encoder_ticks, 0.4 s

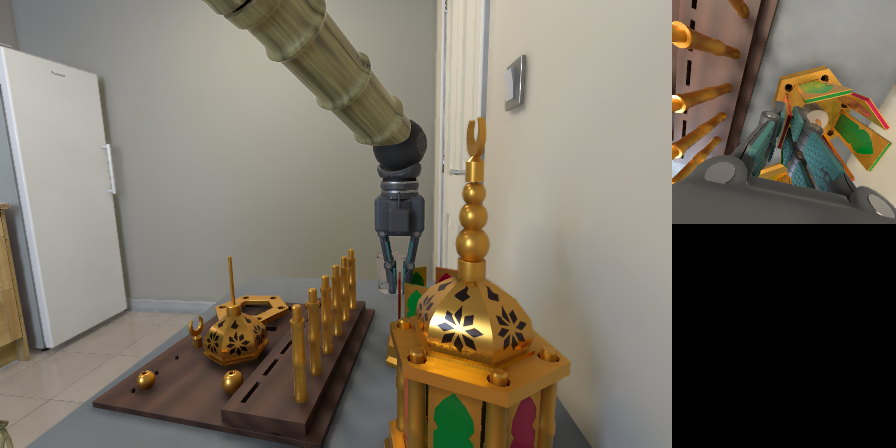R joints 118 18 39 75 -49 -63 -28, 903 -133 136, 0 0 -100, 89 -46 0, 10. Torso joints 582. Base. Camera 637 -674 334, 27 95 -16, 96 -28 -3
3391,2251,2495,2904,1492,1336,1726,10,582,0,0,2048

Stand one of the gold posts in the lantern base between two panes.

3417,2251,2497,2910,1505,1316,1724,14,582,0,0,2048
